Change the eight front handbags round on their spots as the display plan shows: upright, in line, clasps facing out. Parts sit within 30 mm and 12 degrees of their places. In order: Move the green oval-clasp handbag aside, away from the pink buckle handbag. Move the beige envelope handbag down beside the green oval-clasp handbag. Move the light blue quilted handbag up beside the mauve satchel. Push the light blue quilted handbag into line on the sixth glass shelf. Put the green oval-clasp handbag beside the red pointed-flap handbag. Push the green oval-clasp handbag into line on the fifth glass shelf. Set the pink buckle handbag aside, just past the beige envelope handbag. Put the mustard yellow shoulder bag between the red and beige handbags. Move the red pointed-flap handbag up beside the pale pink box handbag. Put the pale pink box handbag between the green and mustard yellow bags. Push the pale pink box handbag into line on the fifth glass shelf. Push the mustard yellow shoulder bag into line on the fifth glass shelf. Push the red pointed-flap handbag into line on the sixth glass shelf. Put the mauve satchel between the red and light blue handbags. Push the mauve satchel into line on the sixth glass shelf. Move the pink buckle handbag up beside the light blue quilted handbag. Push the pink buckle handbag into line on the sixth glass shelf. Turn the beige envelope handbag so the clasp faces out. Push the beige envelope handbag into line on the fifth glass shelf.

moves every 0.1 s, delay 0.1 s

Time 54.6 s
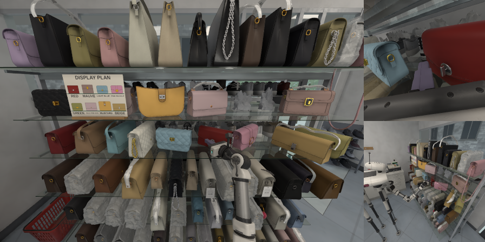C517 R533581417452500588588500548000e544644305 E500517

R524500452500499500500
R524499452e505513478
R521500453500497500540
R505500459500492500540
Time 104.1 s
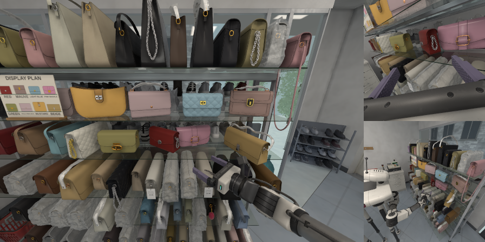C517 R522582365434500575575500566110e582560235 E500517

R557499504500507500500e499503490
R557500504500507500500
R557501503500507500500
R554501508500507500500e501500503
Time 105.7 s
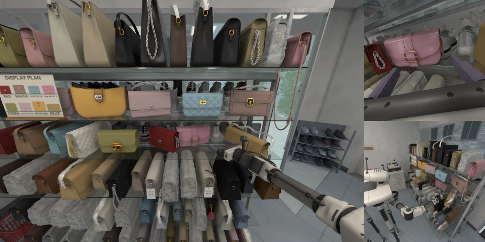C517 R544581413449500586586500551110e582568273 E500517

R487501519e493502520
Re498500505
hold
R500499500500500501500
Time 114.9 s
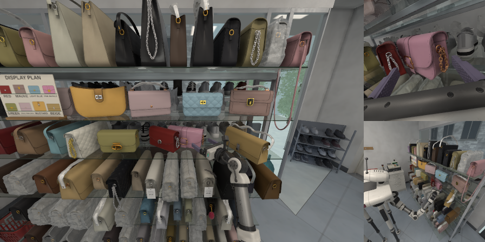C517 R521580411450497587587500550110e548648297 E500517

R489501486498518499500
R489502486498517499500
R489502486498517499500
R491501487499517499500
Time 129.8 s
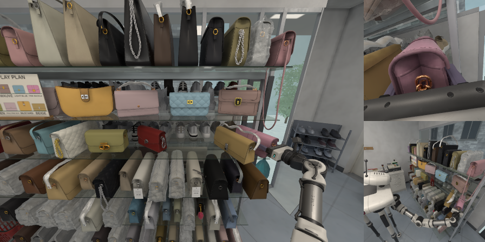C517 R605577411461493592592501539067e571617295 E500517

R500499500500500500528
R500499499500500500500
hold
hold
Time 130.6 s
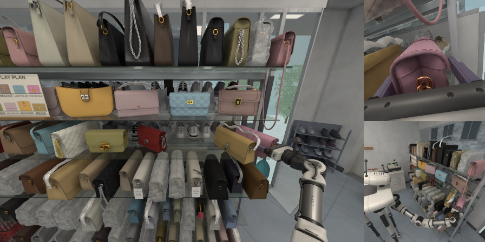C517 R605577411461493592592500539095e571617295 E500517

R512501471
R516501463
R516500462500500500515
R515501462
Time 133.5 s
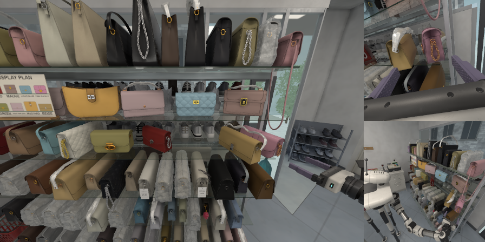C517 R622580369461499592592500539110e577625272 E500517

B500534499
B500537499
B500539499
B500542499
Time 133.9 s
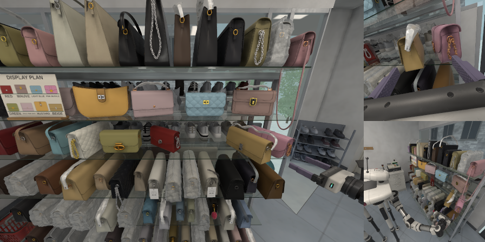C517 R622581369461499592592500539110e578625272 E500517

B500543499
B500545499
B500545499
B500546499
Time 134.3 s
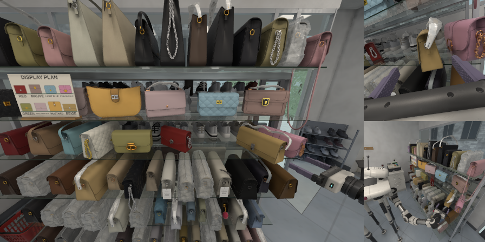C517 R622580369461499592592500539110e576625272 E500517

B500546499
B500546499
B501545499
B501543499
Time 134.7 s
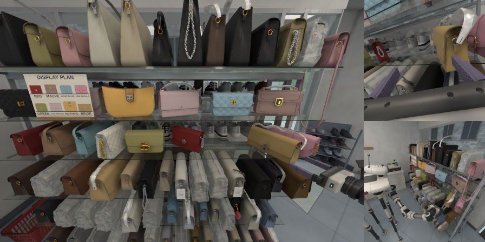C517 R622580369461499592592500539110e576625272 E500517

B500542499
B500540499
B500538499
B500535499
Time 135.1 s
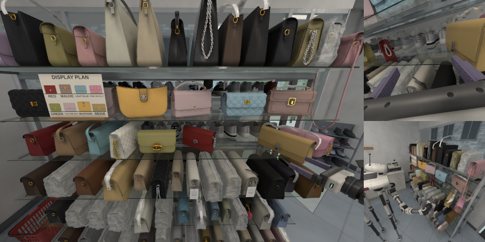C517 R623580369461499592592500539110e576625272 E500517

B500532499
B500529499
B500526499
B500522500
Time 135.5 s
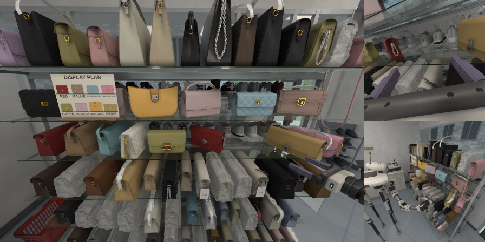C517 R623580369461499592592500539110e578625272 E500517

B500518500
B500514500
B500510499
B500505500
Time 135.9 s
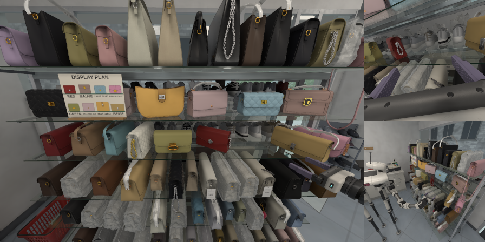C517 R623580369461499592592500539110e578625272 E500517

hold
hold
hold
hold
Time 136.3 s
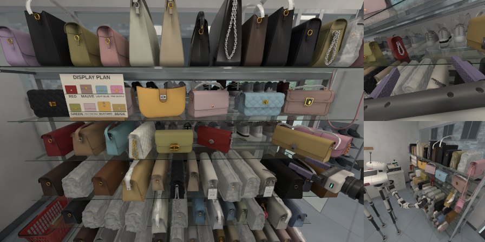C517 R622580369461499592592500539110e578625272 E500517

R478493499500499500460
R457486499500498500460
R446482499500498500460
R447482498500497500500
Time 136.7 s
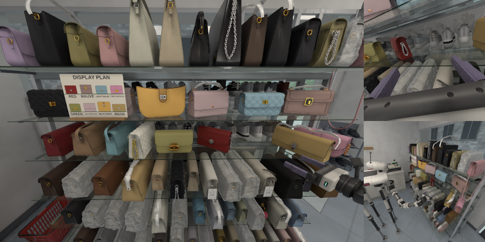C517 R611577369460499591591500540110e575632270 E500517

R447483498500497500500
R447483499500497500460
R447482499500497500460
R447482499500497500460
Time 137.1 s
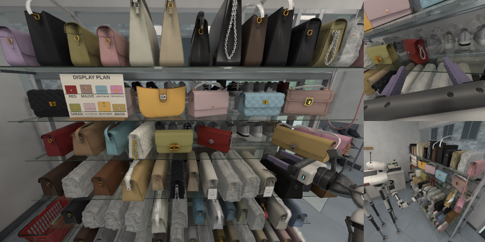C517 R592571368457500590590500543070e573637269 E500517

R447482498500497500460
R447483498500497500460
R447483499501497500473
R448483499501497500500
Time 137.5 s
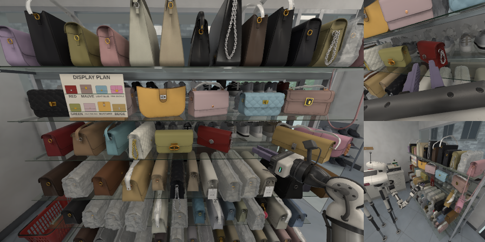C517 R566563367453500588588500547005e571639271 E500517

R448482499500497500500
R447482499500497500500
R447482498500497500500e500492515
R447483498500497500500
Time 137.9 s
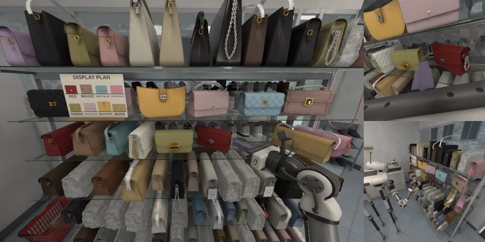C517 R547556366450500587587500550000e571637274 E500517

R447483499500497500500
R447482499500497500500
R448482498
R448482498500498500500
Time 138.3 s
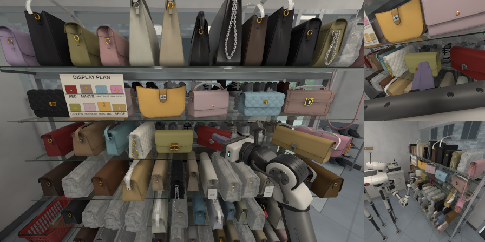C517 R525549365447500585585500553000e572632281 E500517

R447483499500497500500
R447483499500497500500
R447482499501497500500
R448482498
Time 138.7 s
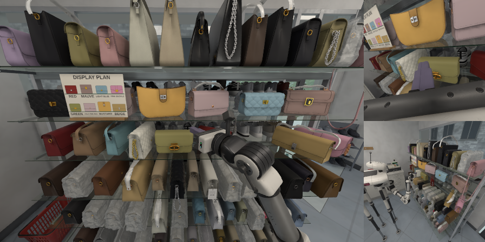C517 R500541364444501583583500556000e571618294 E500517

R448483498500498500500
R447483498500497500500
R447482499500497500500
R448483501500497500500
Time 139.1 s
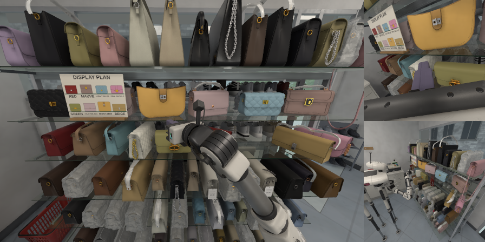C517 R480535363441501581581500559000e568608304 E500517

R451485508
R455487519500498500500
R464492533
R476497541
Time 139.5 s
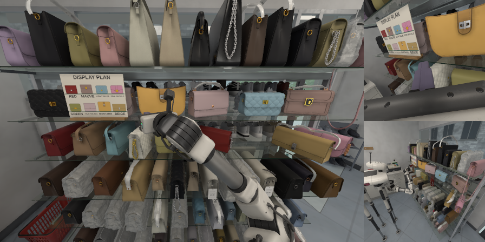C517 R460528367439501579579500561000e558595317 E500517

R488500530
hold
R501500501
hold
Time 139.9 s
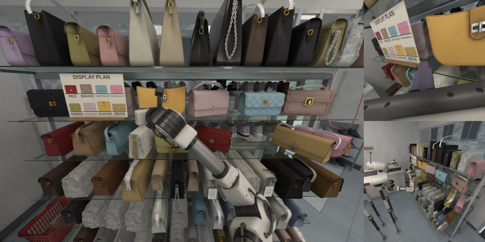C517 R453527378438501579579500562000e551593322 E500517

hold
hold
R501500499
hold
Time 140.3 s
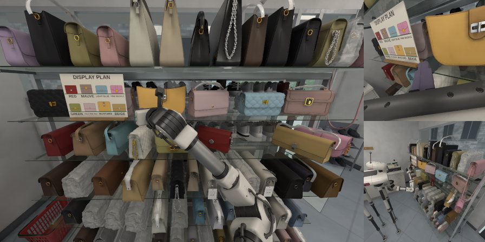C517 R453528378438501579579500562000e551593322 E500517

hold
hold
R493500521
R486500541
R485501544
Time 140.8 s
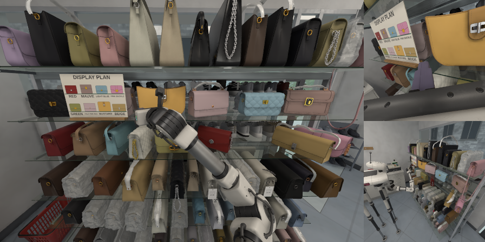C517 R452527381438500579579500562000e550593323 E500517

R489501535
R493500528
R493500526
R492500527
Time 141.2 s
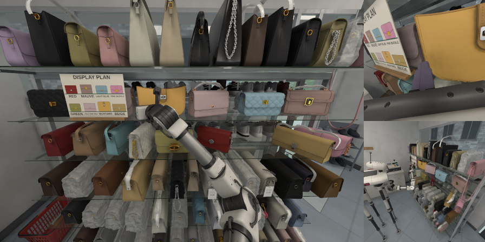C517 R447527397438501579579500562000e543592327 E500517

R491500528
R491500528
R492500529
R494501530
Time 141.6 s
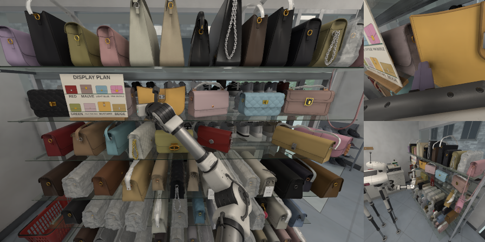C517 R443527408438500579579500562000e537590330 E500517

R497501530
R499501530
R502500525
R511500498
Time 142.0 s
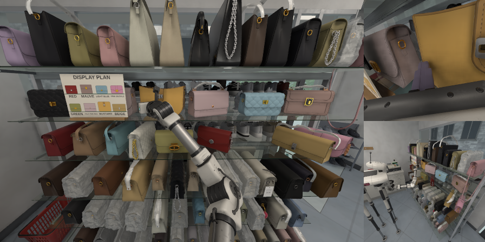C517 R441527420438500579579500562000e531588333 E500517

R521500469
R524499451
R520499447
R517500447
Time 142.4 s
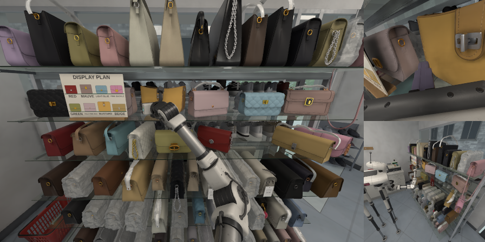C517 R448527412438500579579500562000e539591330 E500517

R518500447
R519499447
R521500449500500500540
R530500459500502500540
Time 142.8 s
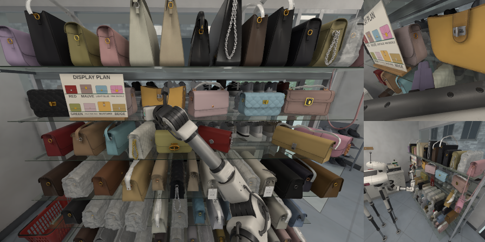C517 R456527390439500579579500561000e550595323 E500517

R542500471500504500540e529505474
R551500486499505500540
R555500498500507500540
R552500509500510500540
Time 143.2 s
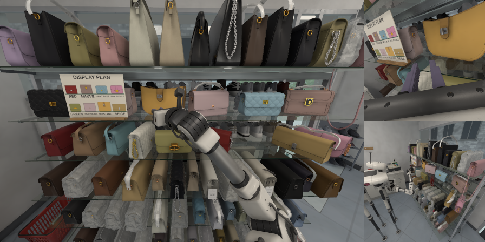C517 R472528378443500582582500557030e562598313 E500517

R545500515500513500540
R527500522499516500540
R509501527499518500537
R497500529500519499500
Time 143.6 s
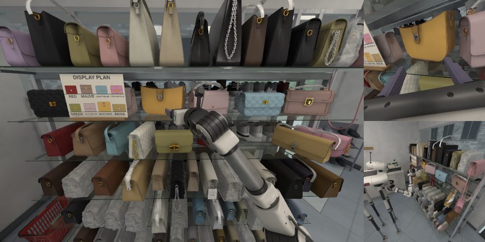C517 R490528385461501592592500539095e565597309 E500517

R494500527500518500500
R496499516501512500500
hold
R500500500500501500500
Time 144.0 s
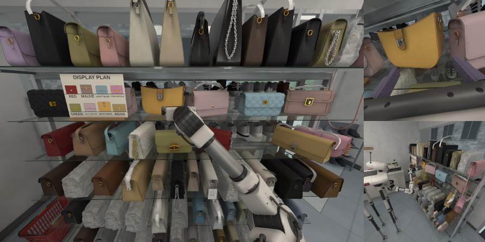C517 R489528394481500598598500519110e561592314 E500517

hold
hold
hold
hold
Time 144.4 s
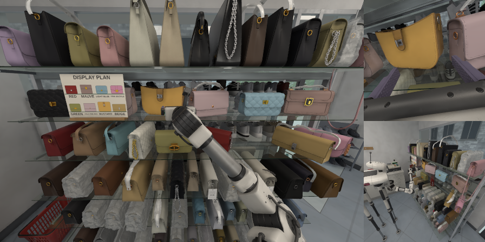C517 R489528394481500598598500519110e561592314 E500517

R499500512500498500500
R497499523500496500500
R496500528500496500500
R495500525500497500500
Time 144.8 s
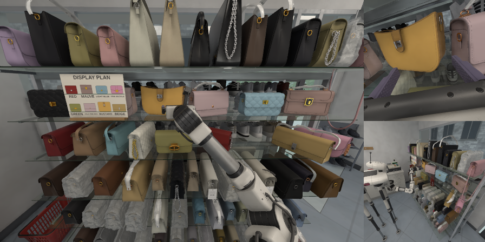C517 R488527402477500597597500523110e559592316 E500517

R495500523
R495500521
R494500520
R495500517
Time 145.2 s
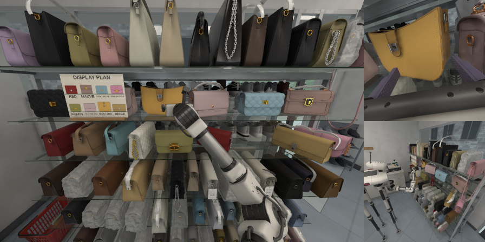C517 R485527411476500597597500524110e555591319 E500517

R495500510
R496500502
R492500493
R486500486500499500500
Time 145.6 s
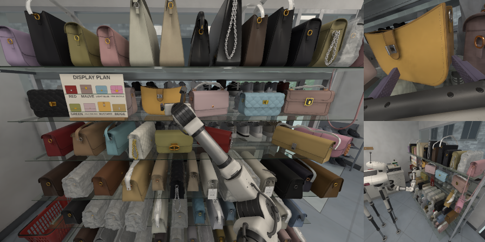C517 R483527412476500597597500524110e553591321 E500517

R482500483500498500500
R481500484500497500500
R480499485500496500500e500496500
R480500485500496500500e499497501
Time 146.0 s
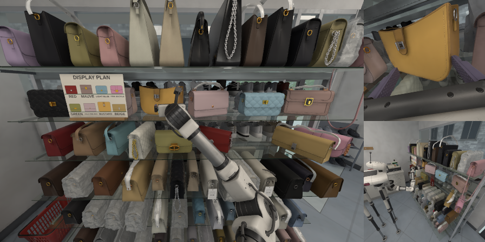C517 R477527406473500596596500527110e552591321 E500517

R480500486500495500500
R479500487500494500500
R478500487500493500500
R481500486500492500500
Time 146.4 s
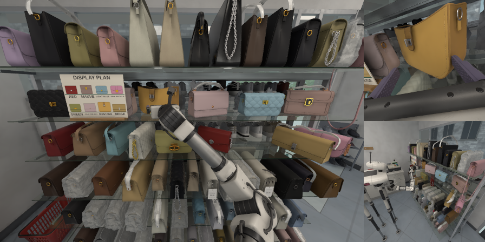C517 R468527399465500594594500535110e551590322 E500517

R499500481500490500500
R519498479500487500500
R532492493502485501500
R534487512503484502500
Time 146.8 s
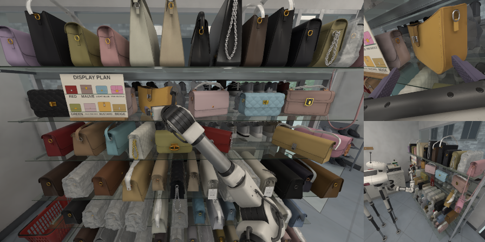C517 R472526393450499586586500550110e557595317 E500517

R533485524504484502500
R531486523504485503500
R521491514503491502500
R508496505
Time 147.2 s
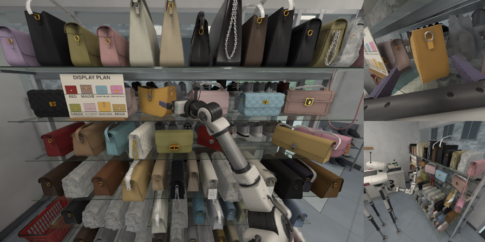C517 R484521401434493575575500566110e559597315 E500517

hold
hold
hold
hold
R494501512500505500500
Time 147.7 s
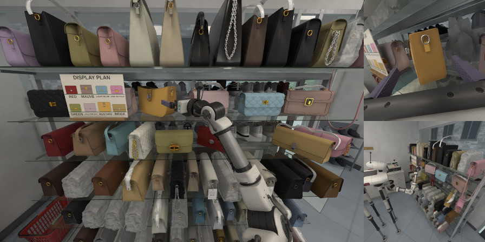C517 R484520402434493575575500566110e559597316 E500517

R487501524500509500500
R482500529500507500500
R481500525
R479500512
